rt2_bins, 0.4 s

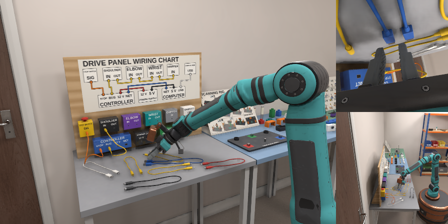R 617 440 36, 18 72 -67, -97 24 0, 22. Camera -416 562 517, 95 -20 -24, -22 -98 -4

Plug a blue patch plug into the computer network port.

0 128 128 118 128 128 127 205
